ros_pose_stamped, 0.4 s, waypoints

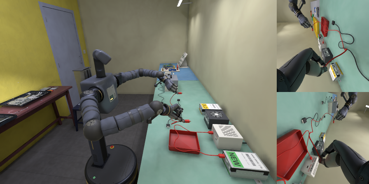R 660 -206 160, 79 6 -62, -7 100 1, 0, tips 15 38 126, 16 52 126, 6 44 67, -10 42 59, -21 41 54. L 627 210 161, 78 7 -62, -9 100 -1, 0, tips 15 -36 125, 17 -52 126, 6 -43 68, -10 -42 60, -21 -40 54. Base. Camera 614 -931 627, -26 89 -37, 96 26 -6
right_pose: {position: {x: 0.6602, y: -0.2062, z: 0.1604}, orientation: {x: -0.030, y: 0.898, z: 0.018, w: 0.438}}
right_gripper: {position: 0.0000}
right_thumb: {thumb_x: 0.0149, thumb_y: 0.0376, thumb_z: 0.1256}
right_index: {index_x: 0.0164, index_y: 0.0524, index_z: 0.1259}
right_middle: {middle_x: 0.0065, middle_y: 0.0440, middle_z: 0.0669}
right_ring: {ring_x: -0.0096, ring_y: 0.0419, ring_z: 0.0595}
right_little: {little_x: -0.0212, little_y: 0.0406, little_z: 0.0539}
left_pose: {position: {x: 0.6275, y: 0.2097, z: 0.1613}, orientation: {x: -0.044, y: 0.898, z: 0.016, w: 0.436}}
left_gripper: {position: 0.0000}
left_thumb: {thumb_x: 0.0151, thumb_y: -0.0362, thumb_z: 0.1252}
left_index: {index_x: 0.0165, index_y: -0.0518, index_z: 0.1256}
left_middle: {middle_x: 0.0062, middle_y: -0.0435, middle_z: 0.0675}
left_ring: {ring_x: -0.0099, ring_y: -0.0417, ring_z: 0.0596}
left_little: {little_x: -0.0212, little_y: -0.0399, little_z: 0.0542}
base: {forward: 0.0000, left: 0.0000, turn_left: 0.000}

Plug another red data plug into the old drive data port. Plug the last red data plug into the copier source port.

right_pose: {position: {x: 0.6598, y: -0.2063, z: 0.1604}, orientation: {x: -0.033, y: 0.899, z: 0.019, w: 0.437}}
right_gripper: {position: 0.0004}
right_thumb: {thumb_x: 0.0158, thumb_y: 0.0471, thumb_z: 0.1229}
right_index: {index_x: 0.0176, index_y: 0.0446, index_z: 0.1235}
right_middle: {middle_x: 0.0065, middle_y: 0.0439, middle_z: 0.0670}
right_ring: {ring_x: -0.0097, ring_y: 0.0419, ring_z: 0.0594}
right_little: {little_x: -0.0209, little_y: 0.0406, little_z: 0.0540}
left_pose: {position: {x: 0.6272, y: 0.2079, z: 0.1613}, orientation: {x: -0.041, y: 0.899, z: 0.014, w: 0.437}}
left_thumb: {thumb_x: 0.0154, thumb_y: -0.0452, thumb_z: 0.1226}
left_index: {index_x: 0.0173, index_y: -0.0457, index_z: 0.1236}
left_middle: {middle_x: 0.0062, middle_y: -0.0435, middle_z: 0.0676}
left_ring: {ring_x: -0.0100, ring_y: -0.0421, ring_z: 0.0588}
left_little: {little_x: -0.0208, little_y: -0.0408, little_z: 0.0536}
base: {forward: 0.0002, left: 0.0000, turn_left: 0.000}
